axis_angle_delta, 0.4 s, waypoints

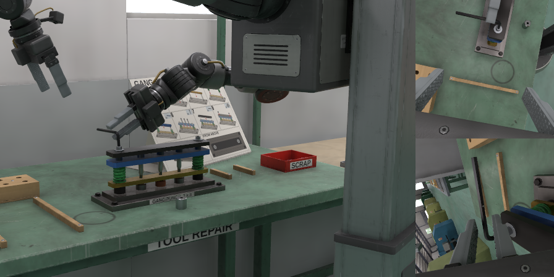R 520 85 1034, 26 83 -50, -13 -48 -87, 21. L 560 233 1144, -12 -39 -91, -95 31 -1, 110. Base. Camera -501 1135 1293, 57 -80 -19, -81 -58 1

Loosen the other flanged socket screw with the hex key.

right position: 6.6 -1.7 -0.7; rotation: 0.24 0.93 -0.28 3.8
left position: 0.0 0.0 0.0
base: 0.0 0.0 0.0
